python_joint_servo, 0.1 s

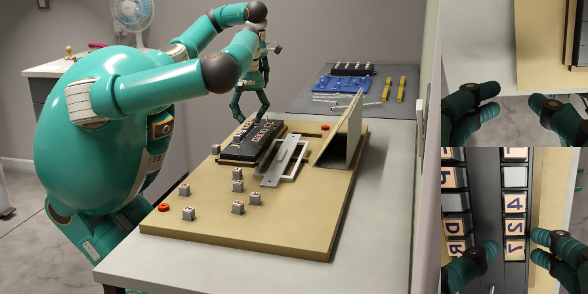R joints 129 19 -70 90 102 -92 -82, 368 149 87, -2 3 -100, -100 -4 2, 30, tips 0 -24 145, 12 23 147, -12 23 147. L joints 124 115 -74 132 -64 97 -49, 339 348 138, 1 0 -100, -10 -99 0, 27, tips 0 22 145, 12 -22 146, -12 -22 146. Torso joints 375. Base. Camera 806 -1202 539, -34 87 -36, 94 35 -6
right.servo_j([2.246, 0.335, -1.224, 1.577, 1.773, -1.614, -1.437])
right.gripper.move(0.030)
right.move_thumb(0.000, -0.024, 0.145)
right.move_index(0.012, 0.023, 0.147)
right.move_middle(-0.012, 0.023, 0.147)
left.servo_j([2.173, 2.010, -1.297, 2.301, -1.110, 1.690, -0.861])
left.gripper.move(0.027)
left.move_thumb(0.000, 0.022, 0.145)
left.move_index(0.012, -0.022, 0.146)
left.move_middle(-0.012, -0.022, 0.146)
torso.move(0.375)
base.move(0.000, 0.000, 0.000)

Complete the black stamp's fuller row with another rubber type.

right.servo_j([2.255, 0.460, -1.221, 1.682, 1.821, -1.621, -1.211])
right.move_index(0.012, 0.024, 0.147)
right.move_middle(-0.012, 0.024, 0.147)
left.servo_j([2.171, 2.008, -1.298, 2.302, -1.111, 1.688, -0.859])
